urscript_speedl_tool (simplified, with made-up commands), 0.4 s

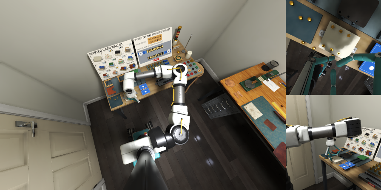R -103 935 315, 0 100 0, 94 0 35, 8, tips 0 0 200, 13 8 146, -14 8 146. Camera 968, 0 93 36, 100 0 0

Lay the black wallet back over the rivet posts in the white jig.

speedl(in_tool([0.001, 0.001, 0.029, 0.00, 0.00, 0.00]), a=5)
rq_move(243)
set_thumb([0.000, 0.000, 0.000])
set_index([0.000, 0.000, 0.000])
set_middle([0.000, 0.000, 0.000])
